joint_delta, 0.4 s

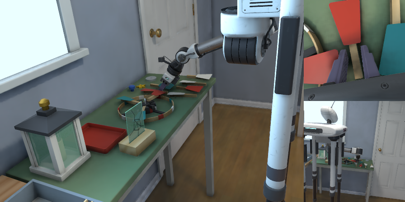R joints 94 90 -111 102 -97 34 5, 713 -332 18, 58 6 -81, 9 -100 -1, 24. Torso joints 659. Base. Camera 62 858 565, 47 -79 -40, -88 -47 -11

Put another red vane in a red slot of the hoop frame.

R498497500495508500488476 B500500500
